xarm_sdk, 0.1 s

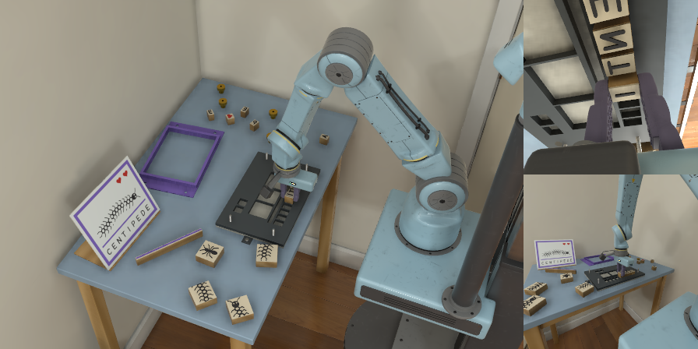R 435 26 41, 0 0 -100, -100 -1 0, 23. Base. Camera 34 1140 1331, 27 -64 -72, -92 -39 0
arm.set_servo_cartesian([434.7, 26.0, 41.0, 179.9, 0.1, -89.6])
arm.set_gripper_position(273)
base.move(0.0, 0.0, 0.0)

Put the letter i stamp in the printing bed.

arm.set_servo_cartesian([434.7, 26.0, 32.0, 179.9, 0.1, -89.6])
arm.set_gripper_position(0)
